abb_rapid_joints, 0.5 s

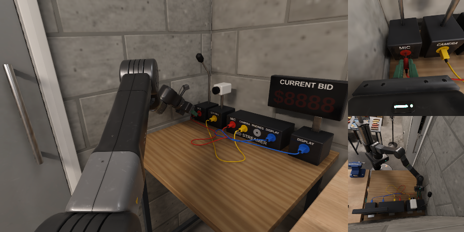R joints -10 73 39 -56 45 -97, 922 -15 58, 60 -49 -64, -63 -77 0, 14. Torso joints 464. Base. Camera -73 -157 420, 91 23 -35, 23 -97 -5
MoveAbsJ [-10.2,73.2,39.3,-56.1,45.0,-96.6], vmax, fine, tool0;
g_MoveTo 13.5;
Set_torso [464.1];
Set_base [0.0,0.0,0.0];

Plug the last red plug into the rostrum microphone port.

MoveAbsJ [-9.6,74.7,36.0,-54.5,45.5,-99.3], vmax, fine, tool0;
g_MoveTo 7.5;
